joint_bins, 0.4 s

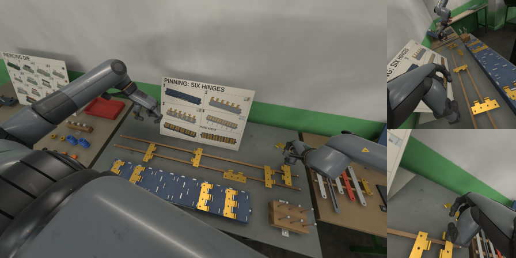R joints 66 74 -88 109 -138 43 -101, 535 -202 96, 1 8 -100, 100 -5 1, 5, tips 17 31 108, 25 62 109, 6 44 75, -13 40 67. L joints -11 71 9 111 107 -83 -51, 399 379 178, -21 -6 -98, -36 93 2, 30, tips 17 -15 108, 27 -78 109, 6 -44 75, -13 -40 67. Torso joints 780. Base. Head 26 54. Camera 116 32 675, 53 26 -81, 44 -90 0

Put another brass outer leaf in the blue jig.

122 99 136 85 129 155 160 14 128 128 128 128 128 128 128 128 128 128 128 128 128 128 128 128 128 128 128 80 128 128 128 128 128 128 128 128 128 128 128 128 128 128 128 128 128 128
